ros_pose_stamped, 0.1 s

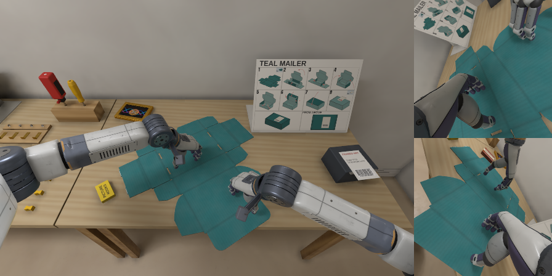R 410 -115 43, -6 -14 -99, 79 60 -13, 70, tips 15 4 125, 20 90 126, 4 89 125, -12 90 122, -27 91 108. L 561 76 44, 0 15 -99, -57 81 13, 68, tips 15 -4 124, 22 -85 126, 4 -90 125, -12 -90 122, -28 -91 108. Base. Head 0 48. Camera 129 0 651, 67 0 -74, 0 -100 0
right_pose: {position: {x: 0.4102, y: -0.1154, z: 0.0434}, orientation: {x: 0.442, y: 0.894, z: -0.076, w: 0.005}}
right_gripper: {position: 0.0702}
right_thumb: {thumb_x: 0.0150, thumb_y: 0.0041, thumb_z: 0.1246}
right_index: {index_x: 0.0204, index_y: 0.0896, index_z: 0.1257}
right_middle: {middle_x: 0.0041, middle_y: 0.0889, middle_z: 0.1253}
right_ring: {ring_x: -0.0124, ring_y: 0.0900, ring_z: 0.1217}
right_little: {little_x: -0.0271, little_y: 0.0912, little_z: 0.1085}
left_pose: {position: {x: 0.5615, y: 0.0755, z: 0.0440}, orientation: {x: -0.296, y: 0.952, z: 0.074, w: 0.021}}
left_gripper: {position: 0.0678}
left_thumb: {thumb_x: 0.0151, thumb_y: -0.0044, thumb_z: 0.1244}
left_index: {index_x: 0.0218, index_y: -0.0848, index_z: 0.1257}
left_middle: {middle_x: 0.0041, middle_y: -0.0896, middle_z: 0.1253}
left_ring: {ring_x: -0.0125, ring_y: -0.0899, ring_z: 0.1216}
left_little: {little_x: -0.0275, little_y: -0.0915, little_z: 0.1084}
base: {forward: 0.0000, left: 0.0000, turn_left: 0.000}
head: {pan: 0.002, tilt: 0.838}

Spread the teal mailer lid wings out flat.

right_pose: {position: {x: 0.4672, y: -0.1138, z: 0.0463}, orientation: {x: 0.416, y: 0.909, z: -0.020, w: 0.013}}
right_gripper: {position: 0.0699}
right_thumb: {thumb_x: 0.0151, thumb_y: 0.0038, thumb_z: 0.1245}
right_index: {index_x: 0.0204, index_y: 0.0902, index_z: 0.1257}
right_middle: {middle_x: 0.0040, middle_y: 0.0884, middle_z: 0.1254}
right_ring: {ring_x: -0.0125, ring_y: 0.0899, ring_z: 0.1217}
right_little: {little_x: -0.0272, little_y: 0.0921, little_z: 0.1081}
left_pose: {position: {x: 0.5291, y: 0.0758, z: 0.0458}, orientation: {x: -0.282, y: 0.959, z: 0.019, w: 0.024}}
left_gripper: {position: 0.0697}
left_thumb: {thumb_x: 0.0152, thumb_y: -0.0044, thumb_z: 0.1244}
left_index: {index_x: 0.0211, index_y: -0.0882, index_z: 0.1257}
left_ring: {ring_x: -0.0125, ring_y: -0.0897, ring_z: 0.1216}
left_little: {little_x: -0.0272, little_y: -0.0911, little_z: 0.1086}
base: {forward: 0.0000, left: -0.0001, turn_left: 0.000}
